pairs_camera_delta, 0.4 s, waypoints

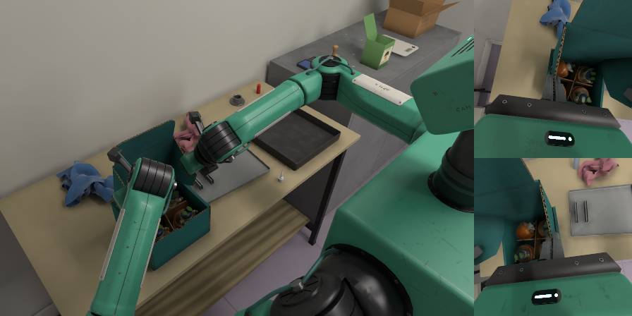R -129 27 959, -44 31 85, 72 -44 53, 3. L -258 106 865, -43 31 84, 72 -44 53, 2. Base. Camera 906, 4 -74 -68

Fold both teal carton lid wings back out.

R: position x=-8 y=-15 z=-2 rotation rx=-1.5 ry=+0.0 rz=-1.4 grip=+2 | L: position x=-9 y=-16 z=-3 rotation rx=-1.3 ry=+1.4 rz=-0.3 grip=+3 | base forward=+0 left=+0 turn_left=+0.0
